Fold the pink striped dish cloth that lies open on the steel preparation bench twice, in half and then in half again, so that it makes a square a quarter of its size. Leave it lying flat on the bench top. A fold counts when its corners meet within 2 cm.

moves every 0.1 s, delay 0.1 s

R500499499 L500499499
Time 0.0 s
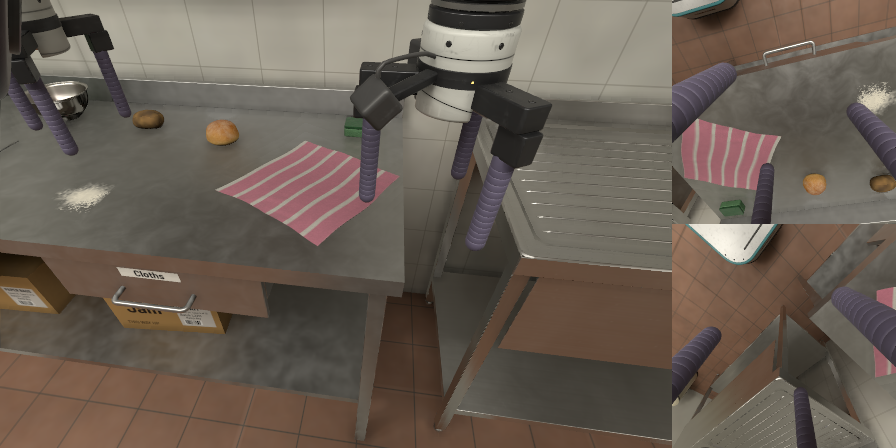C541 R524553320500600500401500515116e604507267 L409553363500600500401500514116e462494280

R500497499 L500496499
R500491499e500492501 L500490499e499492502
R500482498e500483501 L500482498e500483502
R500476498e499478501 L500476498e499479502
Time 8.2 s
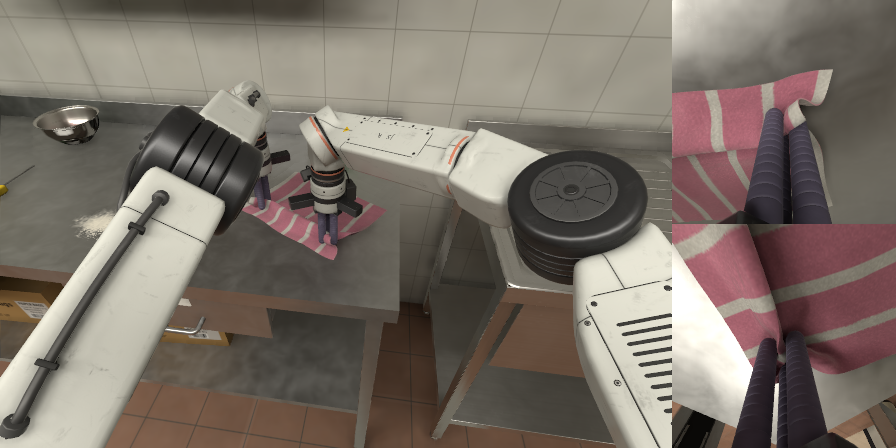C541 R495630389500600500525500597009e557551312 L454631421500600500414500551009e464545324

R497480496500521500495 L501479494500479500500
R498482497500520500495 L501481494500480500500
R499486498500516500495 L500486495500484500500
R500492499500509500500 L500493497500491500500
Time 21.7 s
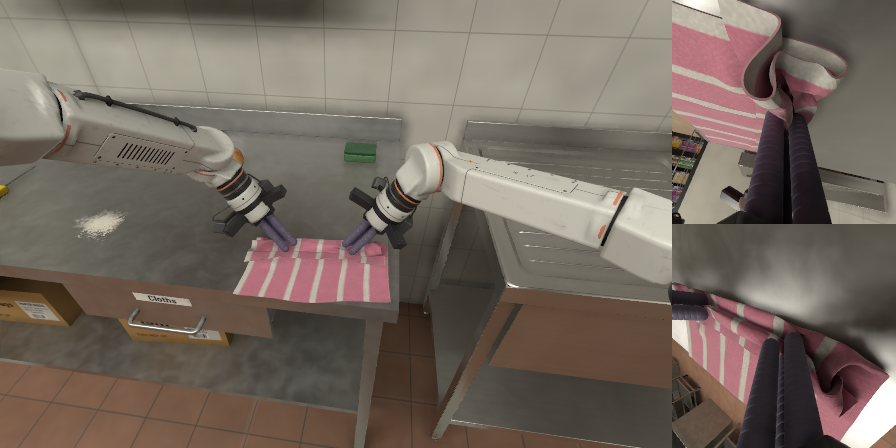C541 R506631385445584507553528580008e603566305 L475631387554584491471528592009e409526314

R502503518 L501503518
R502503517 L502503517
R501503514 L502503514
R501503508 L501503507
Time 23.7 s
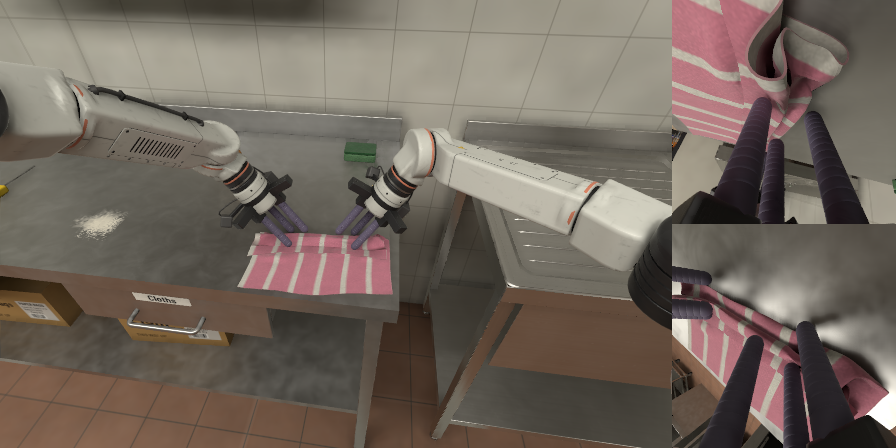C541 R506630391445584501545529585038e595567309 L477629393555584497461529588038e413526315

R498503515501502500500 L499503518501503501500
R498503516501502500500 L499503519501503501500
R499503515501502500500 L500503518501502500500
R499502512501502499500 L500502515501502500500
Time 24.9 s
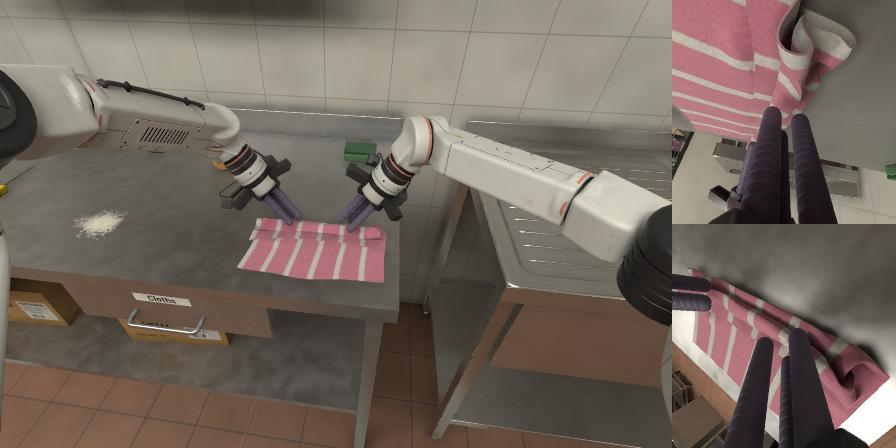C541 R505626396446584506549525583013e593565309 L476626400554584497465526590014e415529317

R502505494496500501500 L498504496496500500500
R501506498495500501500 L500506498496500500500
R500507500496500500500 L501507499496500501500
R500507500496500500500 L500507500496500501500
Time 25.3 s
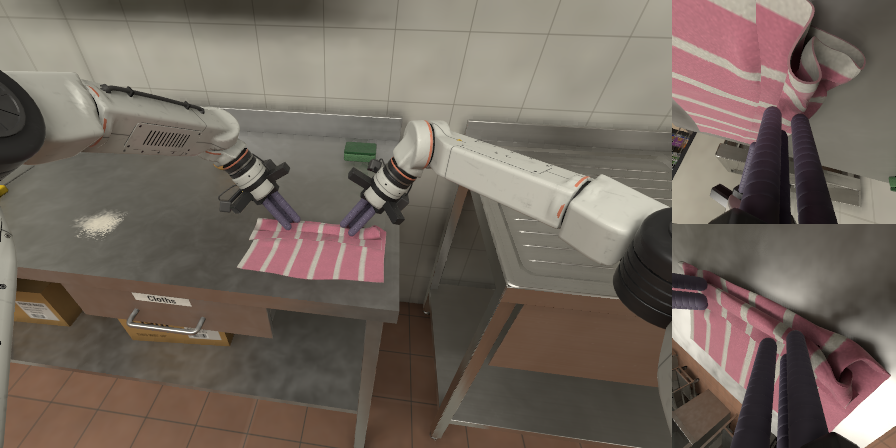C541 R506629395445584501549531582013e591567310 L475628399554584492465531588014e416532318

R501506499 L501505499
R501505498 L501504499
L501502498500500500500
R500502498500500500506 L501502498500500500506
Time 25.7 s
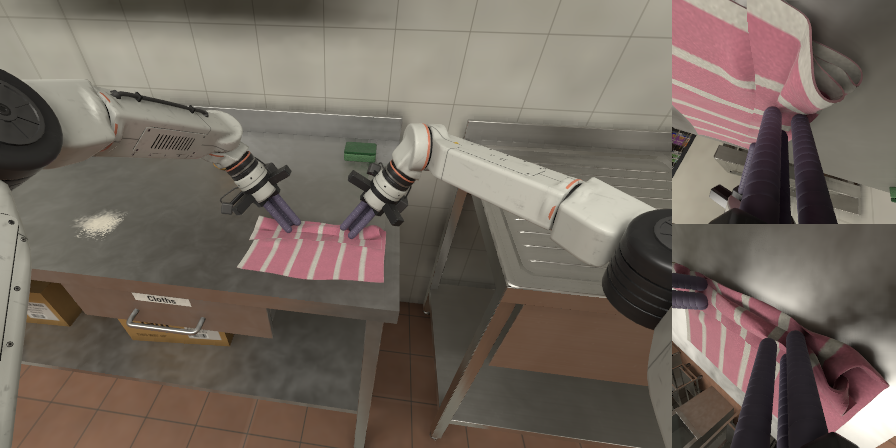C541 R506631395445583499548533581013e590568310 L475630400554584490465533588013e417534320

L501501498
R499501497501500500511 L501501496501500500511
R499502496 L502501496
R499502496501500499506 L501502496501500500506
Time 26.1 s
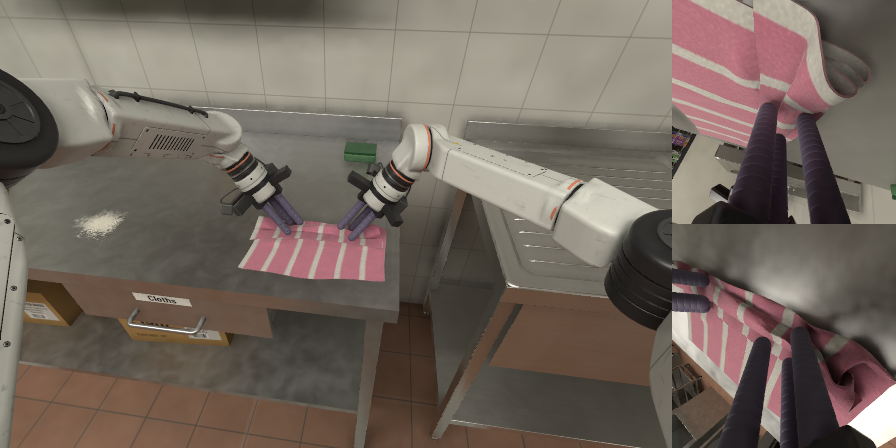C541 R505630395445583500548532582024e591568310 L476630399554584491465532588024e416533320

R499502496 L501501496
R500502497500500500506 L501502495500500501506
R499502496500500500500 L501501495
R499502496500500500506 L501502496500500500506
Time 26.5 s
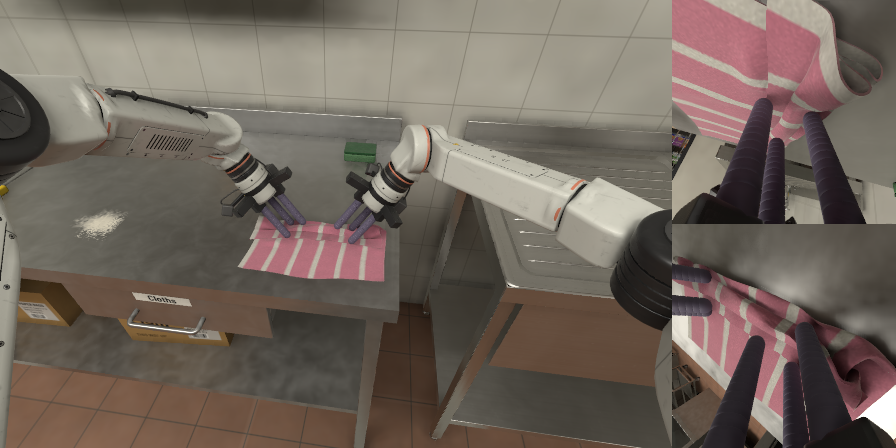C541 R505630394445584501548531582036e592567310 L476629398554584492465530589036e416531319

R499502496 L501501496
R499502496 L501502496
R499502496500500499500 L501502496
hold
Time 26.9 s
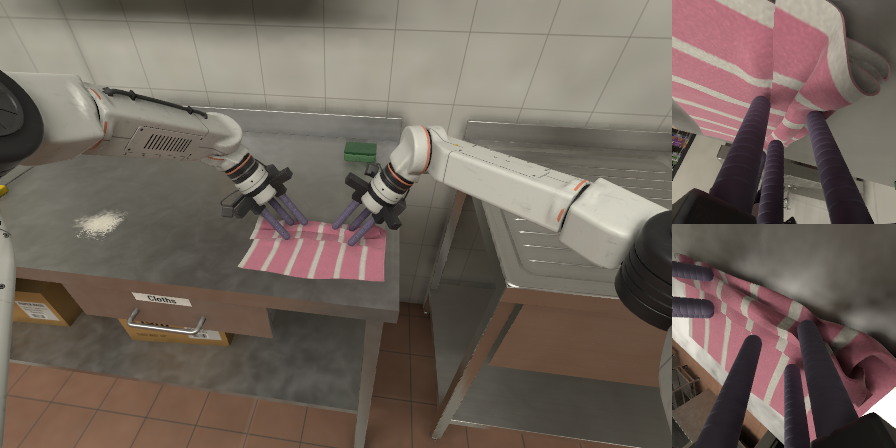C541 R504630393445584502548530582042e593567309 L477629397554584493465530589042e415530318

hold
hold
R500494499500500500500 L500494498501500500500
R501486499501501500500 L500485498502499500500
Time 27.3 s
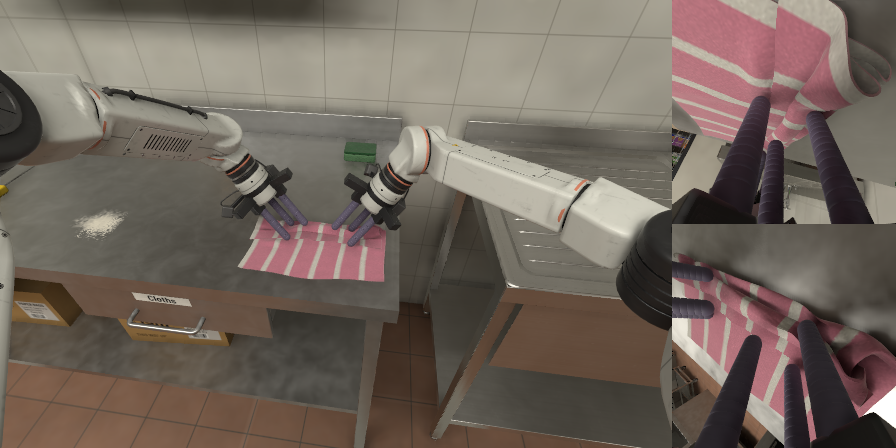C541 R504629392446584502549530582042e593566309 L477629396554584493465530589042e415529317

R502479499502505500500 L498479499502495500500
R504478498503511500500e511485494 L497478500502491500500
R507484500502517500500 L496484502502485500500
R509491502501522500500 L494492503501481500500
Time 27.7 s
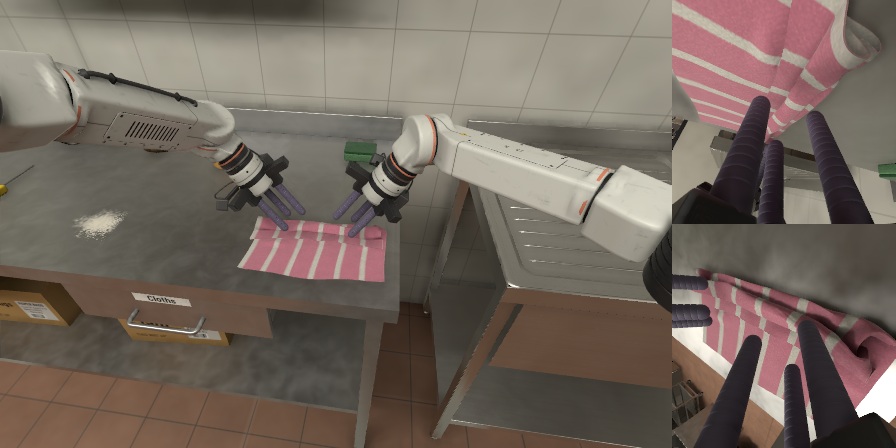C541 R506621393447584513561527574042e599560306 L475621397554584504453527584042e413522311

R509497503500524500500 L493497504500480500500
R508499503500524500497 L492499505500479500497
R508498503500523501500 L492499504500479500500
R508498502500523501500 L493498503500480501500
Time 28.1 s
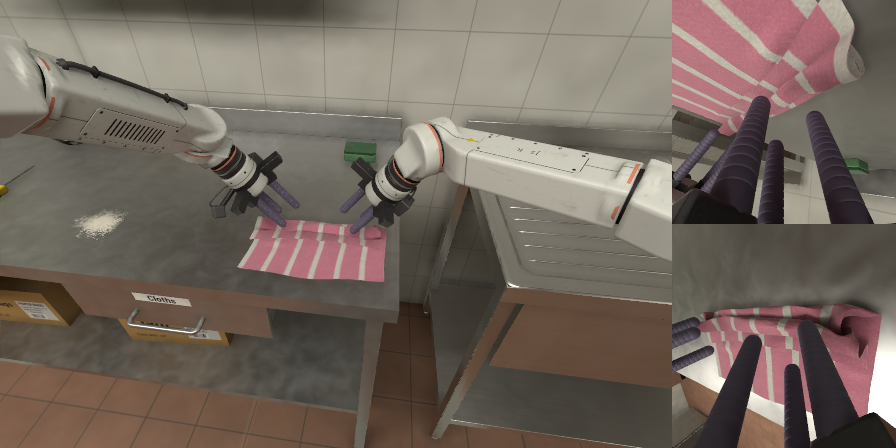C541 R509620395455584531584527548042e604554302 L472620400551584520429528565039e413515306

R508499501500523500500 L494498503500481501500
R509498502500523500500 L493498504501481500500
R507498502500521500500 L493499503501482500500
R505499501500517500500 L495499502500485500500
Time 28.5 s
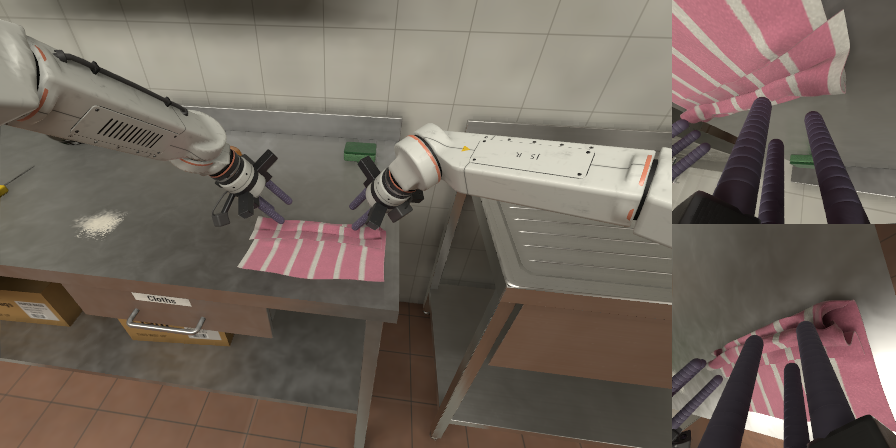C541 R512620396468583545595527517039e603547300 L468620402543584534413527542039e418509302

R504499500500510500500 L498499501500492500500
R502499500 L500499500
L500499499500499501500
hold
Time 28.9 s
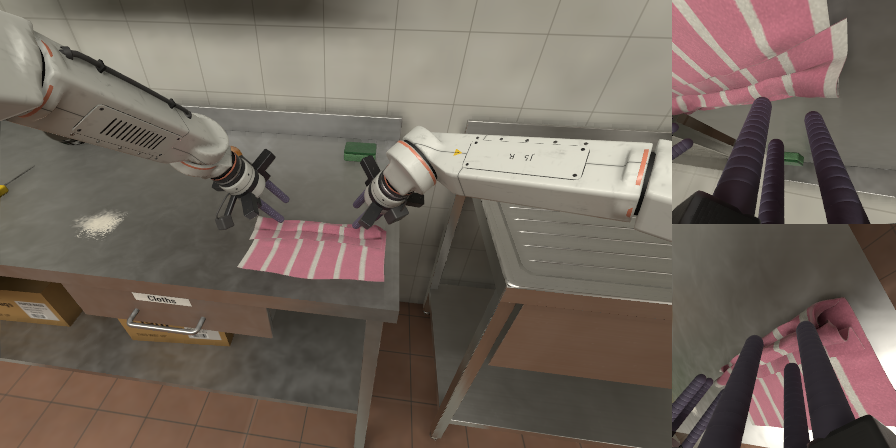C541 R513620396472583547596528509039e602545300 L468620402540584537410527535039e421507301

hold
R504504497500499500503
R507510496500497500500
R508513496500497500500
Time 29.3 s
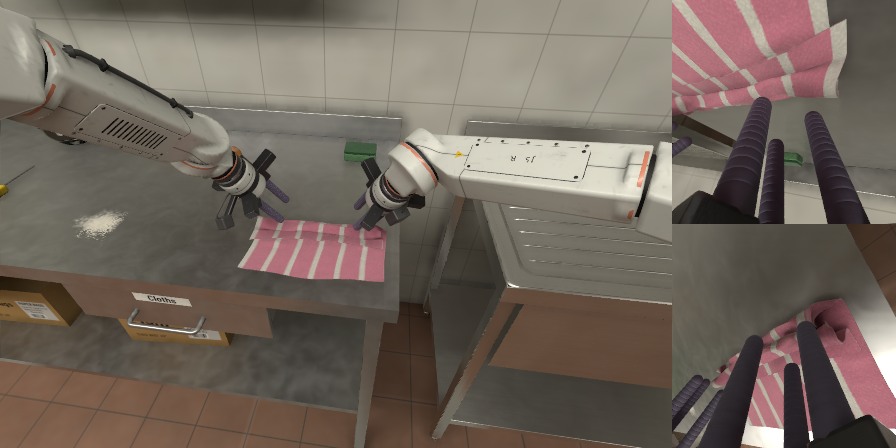C541 R515622396471584547596527511042e603547300 L468620402540584537410527535039e422507301

R507512497500498500495
R505511498499501501500
R502510499499503502494
R500509500
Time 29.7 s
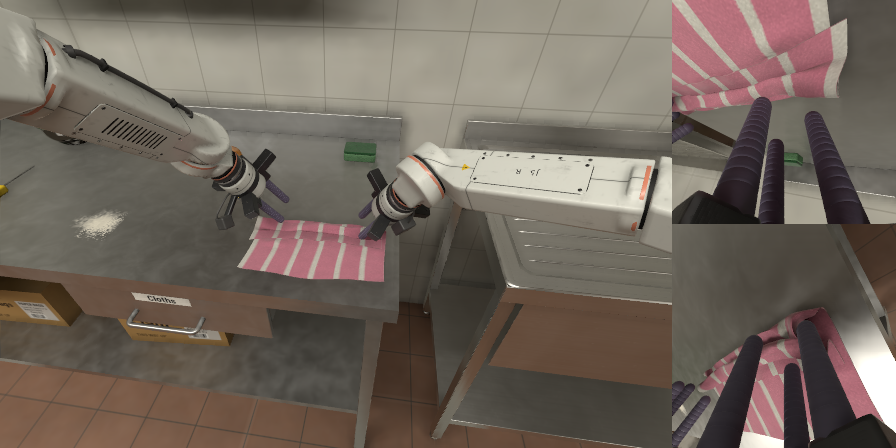C541 R517628395470584546595529510036e605550300 L468620402540584537410527535039e421507301

R500508500499501501500
R500505499
R500501498500500501504
R499501497500496500500
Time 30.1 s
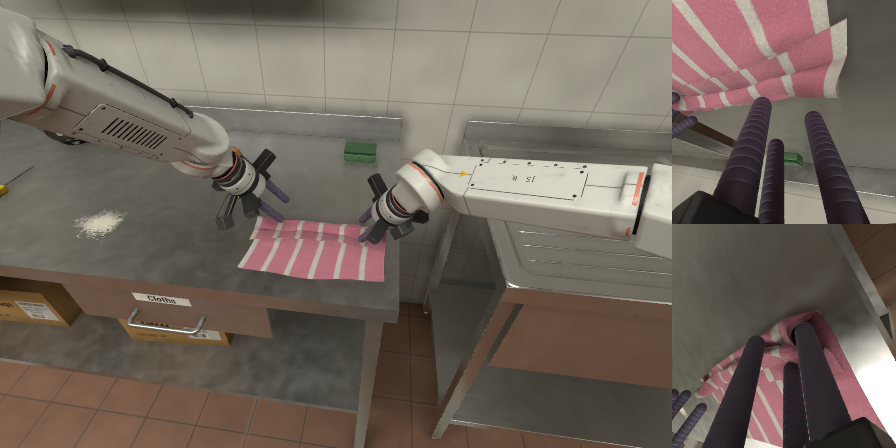C541 R517630396469583546595530509036e605551300 L468620402540584537410527535039e422507301

R498501497500492500508
R499501496500490500500
R499501496500491500500
hold
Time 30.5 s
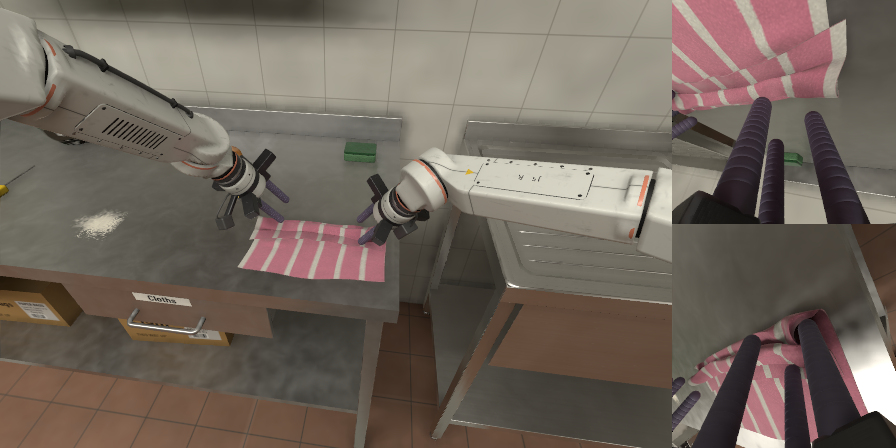C541 R516630395464583542593529521043e606553300 L468620402540584537410527535039e421507301

hold
hold
R500500498496498504500
R501499498494497507490
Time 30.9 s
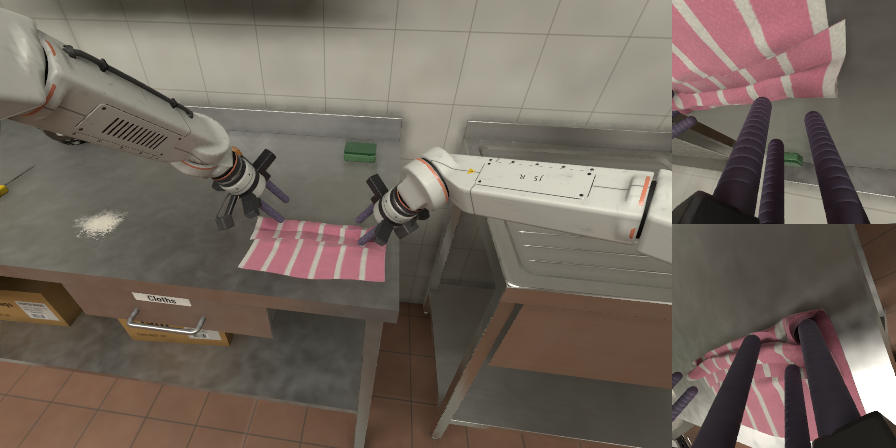C541 R516629395461584539592532523043e607555300 L468620402540584537410527535039e422507301

R503500498495493506500
R504502497496489504485
R504501498498491502500
R504501498500495500500
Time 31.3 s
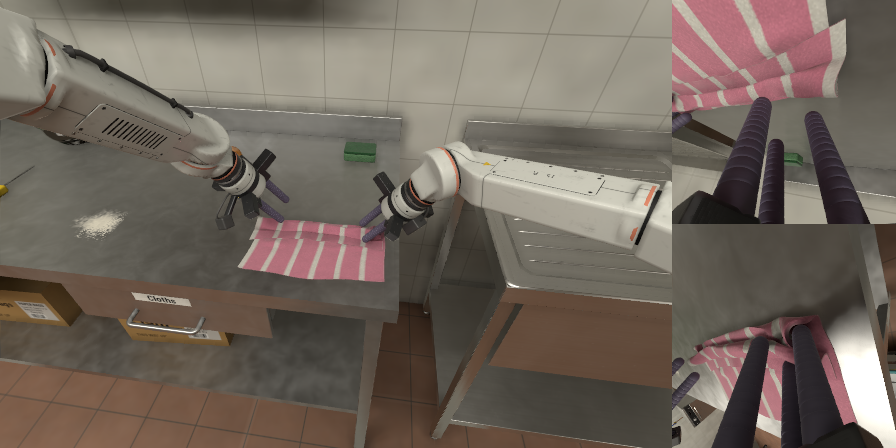C541 R517630394452583529587539531028e609560300 L468620402540584537410527535039e421507301

R502503498504497496500
R501503499508499493500
R500503499507500494500
R500503499504500496504
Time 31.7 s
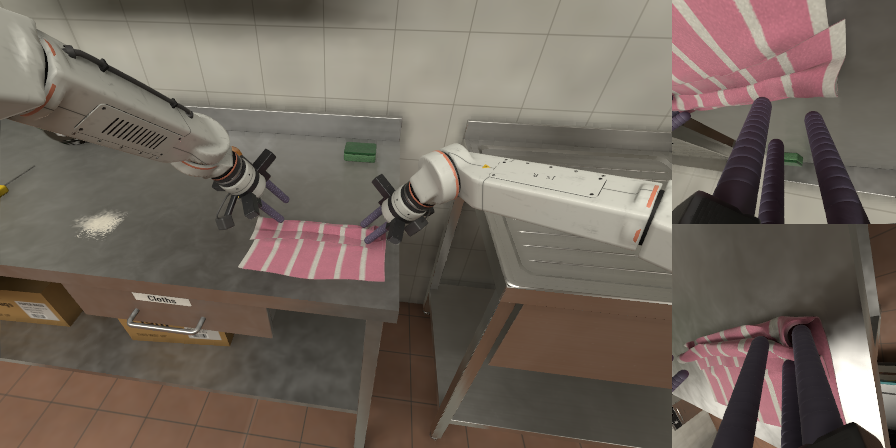C541 R518630394458583535588530536028e609558300 L468620402540584537410527535039e422507301

R500502498502497498500
R499502497501493499509
R499502496500492499500
R498503495499493500506
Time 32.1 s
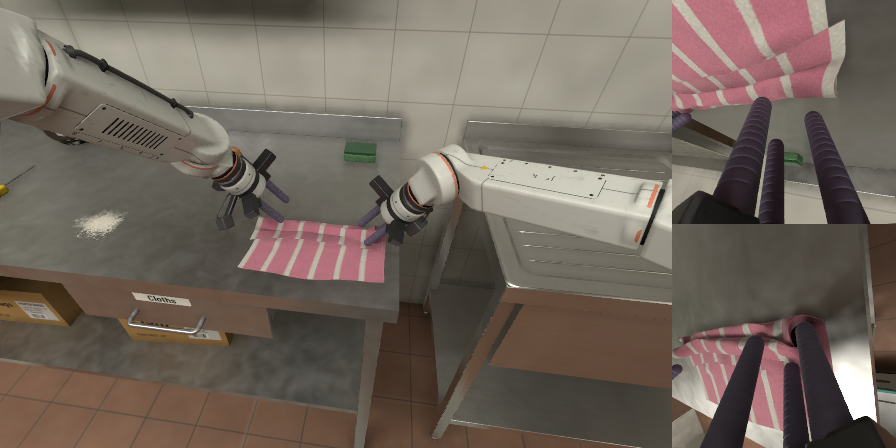C541 R517630394456583534586527544037e609558299 L468620402540584537410527535039e422507301

R498502495499494500500
R499503495500494499506
R498502495500494499500
R498503495500495500505
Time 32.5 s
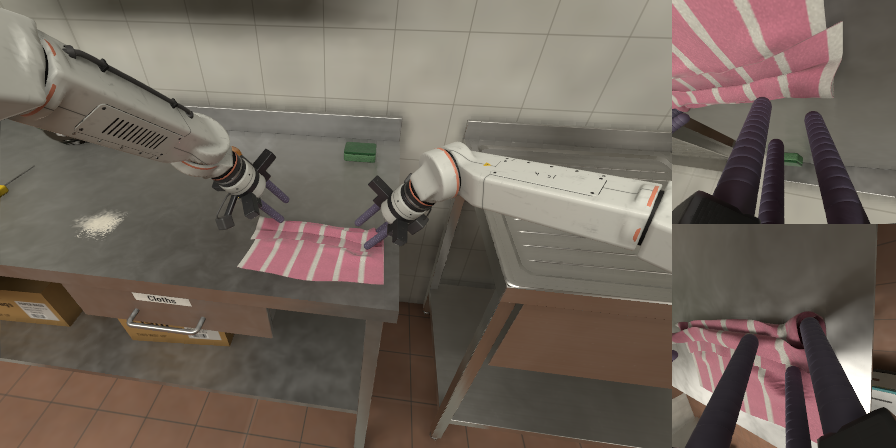C541 R516630392453584529581528551048e609559300 L468620402540584537410527535039e422507301

R498502496500495500500
R499503496500496499507
R498502496500496499500
R498503495500496500500
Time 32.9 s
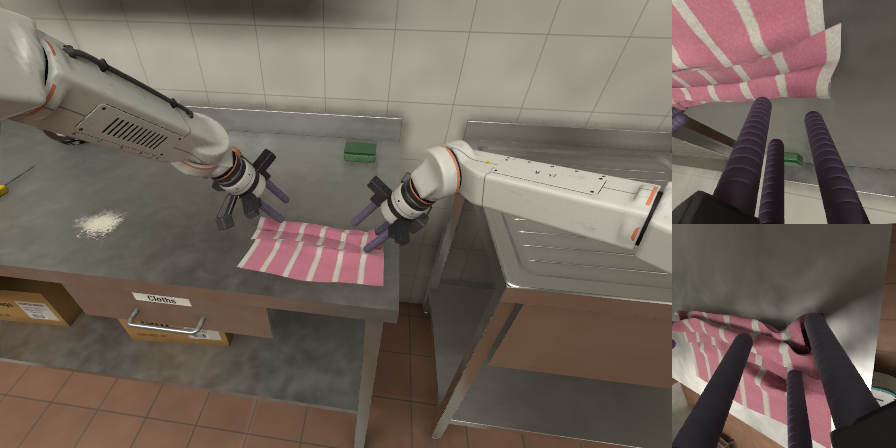C541 R516629391452584526578528556059e609560300 L468620402540584537410527535039e422507301

hold
hold
hold
R501503499500502499490 L495500497501507499503e487508505
R502504501500504499490 L491500495501515497507e472515506
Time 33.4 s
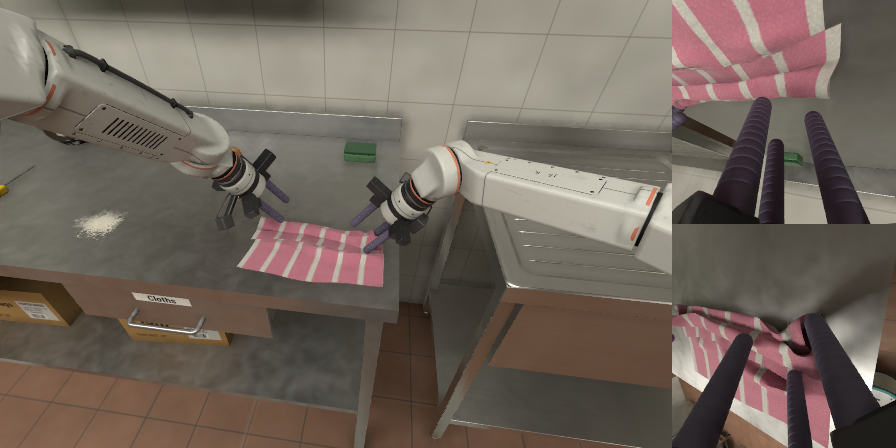C541 R515629391451583525577528558059e609560300 L468620402540584537411527537039e419508302

R502504503500505499490 L487500494501519497500e465521507
R502504503500506500490 L486500494501520497506e465524507
R503504503500507500490 L486500494501521496500e469525508
R504504503501507499490 L487501493501522496504e474527510
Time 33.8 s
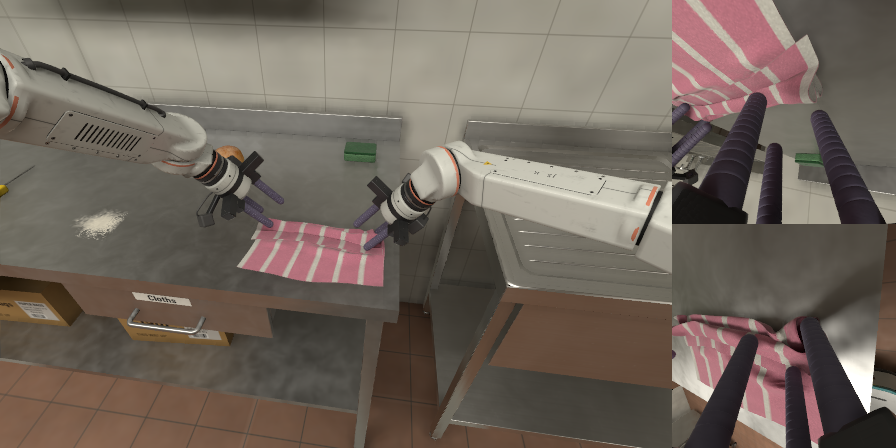C541 R516629392453584529581528551046e610559300 L462620400553581525426530561051e404517304

R503503503501508499490 L487500493501521497500
R503504503500509500500 L486500493501520497504
R503503502500508500497 L488499494501519497500
R503502501501506500506 L490500495501516497500
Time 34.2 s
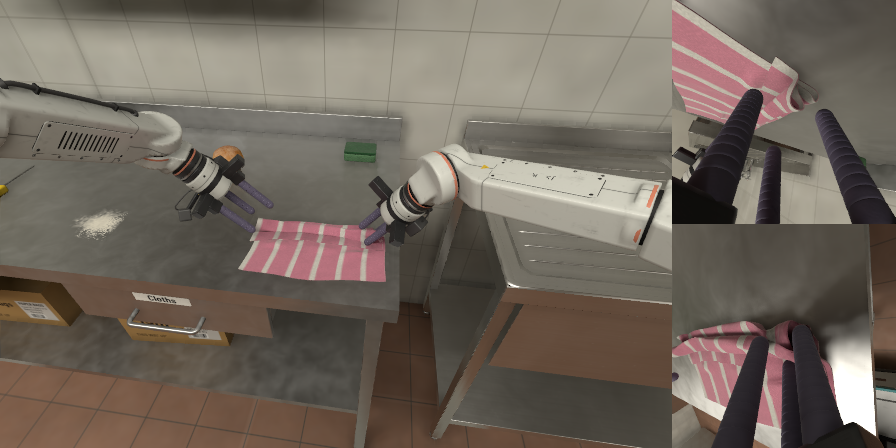C541 R517630394457584534587528541025e609558300 L456621397562578507451532581059e396527307

R502497498501498501500 L495500497501509498500
R502492493501489502517
R503487490502484503500
R503483488503481504509
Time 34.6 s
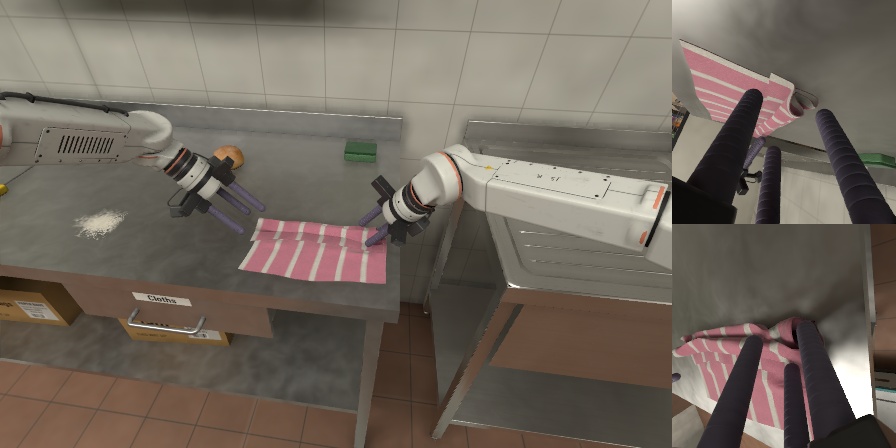C541 R518628392453582532583529548044e613560297 L454621396565576501461532587059e395530307

R502482488503480504500
R501483489502480504505
R501486491501483504500
R500489493501487503500
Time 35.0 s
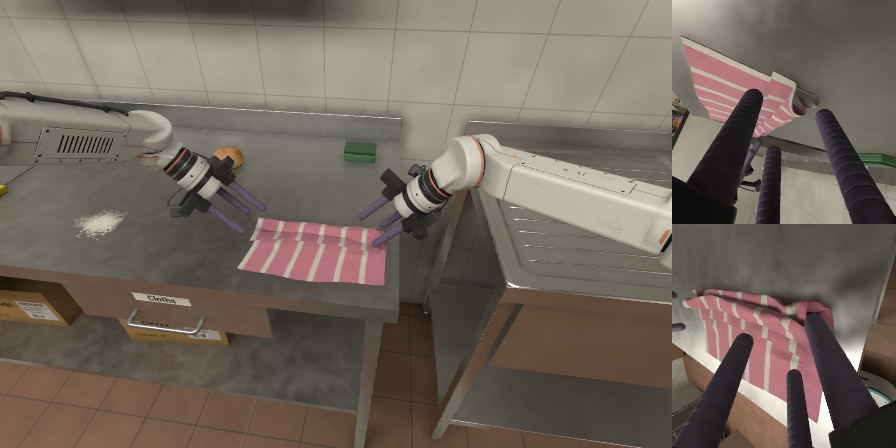C541 R519621388440578519563531571058e615564296 L454621396565576501461532587059e395530308

R500493495501493502500
hold
hold
hold
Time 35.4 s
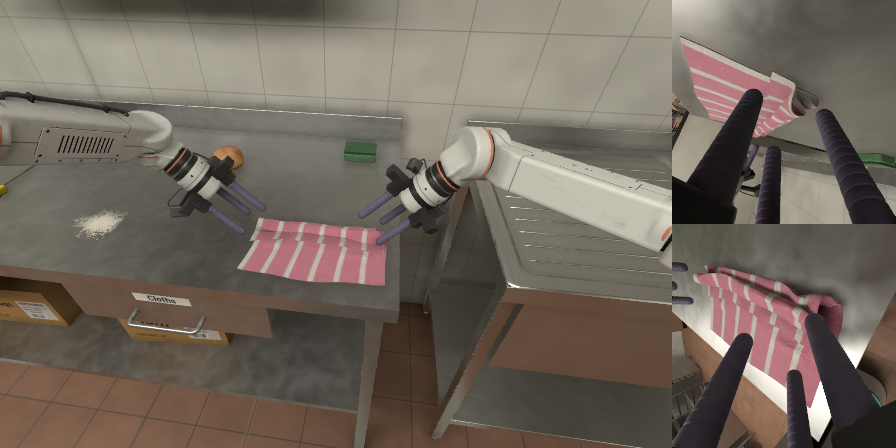C541 R519619386437576514556532576058e615564296 L454621396565576501461532586059e395530308

hold
hold
R501502496500497500514 L506499502500506500514
R501504494500494500526 L513500505500511501526
R500506495499495500500 L518502503500510501500
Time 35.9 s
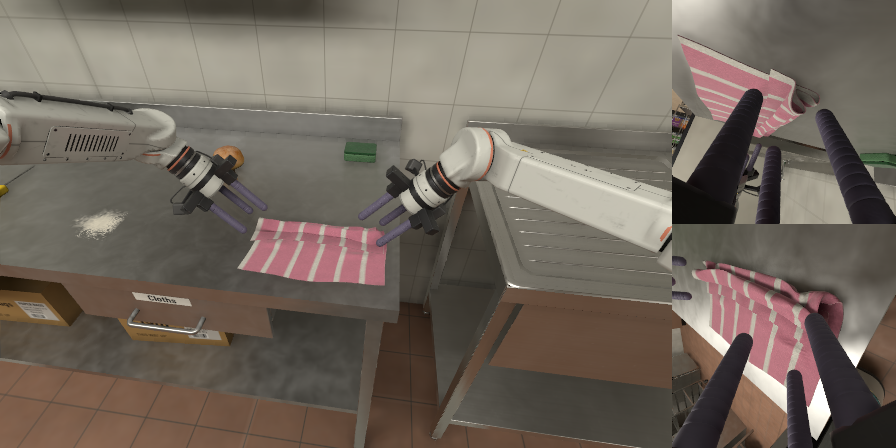C541 R519620385437576512553532579077e615565297 L456621398564577495468532589064e398532311

R499507495499496500514 L521502498500507500527
R499507494499498500500 L520501494
R498506494 L518500491
R499505496499500500500 L511500487
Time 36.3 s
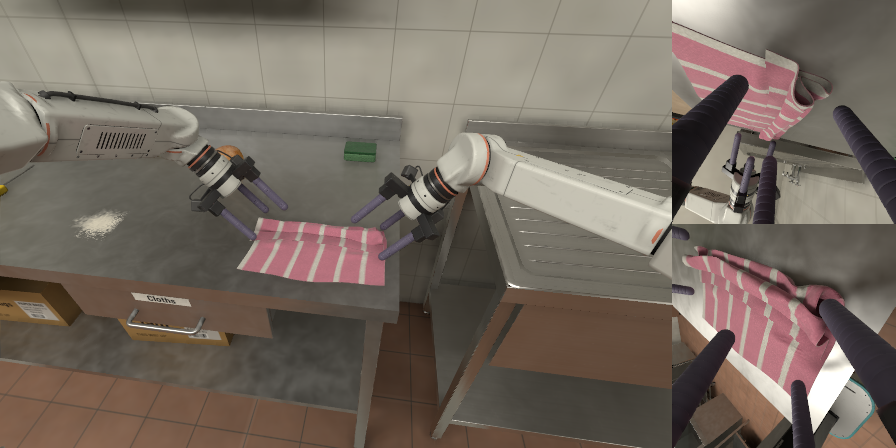C541 R518623383436577508550533580091e614567297 L465622396563577491474532591091e402532313

R499504499 L504500485501500500500
R499503500499500500500 L500500484
R498502499499500500500 L498500485
R497501499 L498502487
